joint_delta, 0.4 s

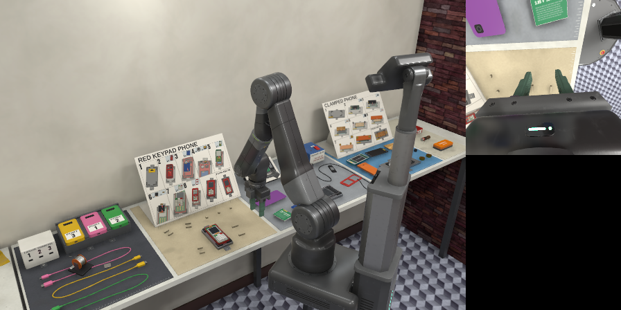R joints 18 35 115 1 29 96, 366 -169 897, 1 0 -100, -91 42 0, 48. Torso joints 500. Base. Camera -327 1117 1931, 47 -75 -47, -86 -51 -3

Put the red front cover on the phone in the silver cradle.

R668518460493521323503 B500500500
